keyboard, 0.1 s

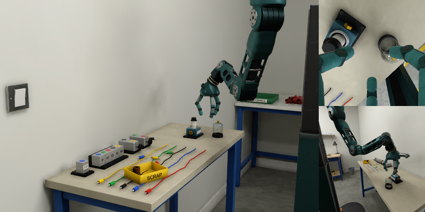R 254 398 1941, 0 100 1, 93 0 -37, 64, tips 0 -41 152, 35 20 152, -35 20 152. Base. Camera 519, 0 18 98, 100 0 0

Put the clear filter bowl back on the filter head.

> d12 s1 q4
